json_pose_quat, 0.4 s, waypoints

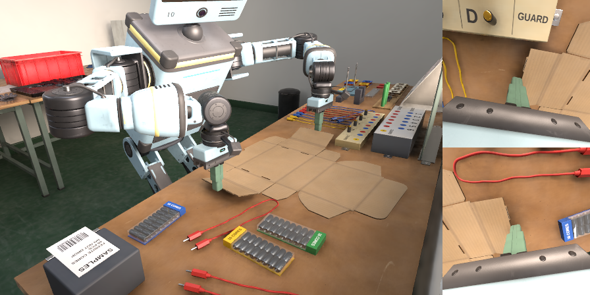R 480 -244 39, 0 -2 -100, 1 -100 2, 0. L 477 298 39, 1 -1 -100, 0 -100 1, 0. Base. Camera 978 -711 445, -65 64 -40, 71 70 -5
{"right": {"position": [0.480, -0.244, 0.039], "rotation": [0.009, 1.000, 0.004, 0.000], "gripper": 0.000}, "left": {"position": [0.477, 0.298, 0.039], "rotation": [0.005, 1.000, 0.002, 0.004], "gripper": 0.000}, "base": [0.000, 0.000, 0.000]}

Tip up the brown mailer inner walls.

{"right": {"position": [0.480, -0.254, 0.015], "rotation": [-0.014, 1.000, 0.008, -0.003]}, "left": {"position": [0.477, 0.308, 0.015], "rotation": [0.024, 1.000, 0.002, 0.005]}}
